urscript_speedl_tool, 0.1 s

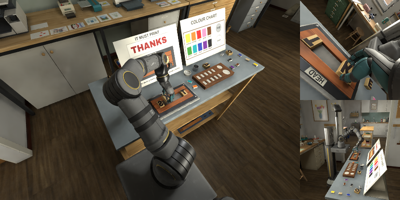R 95 598 466, -7 99 11, 52 12 -84, 39, tips 13 10 105, 18 61 105, 3 62 105. Base. Camera 666, 0 80 60, 100 0 0

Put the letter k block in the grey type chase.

speedl(in_tool([0.000, 0.000, 0.000, 0.01, 0.02, 0.04]), a=5)
rq_move(181)
set_thumb([0.000, 0.000, 0.000])
set_index([0.000, 0.000, 0.000])
set_middle([0.000, 0.000, 0.000])
set_base([0.000, 0.000, 0.00])
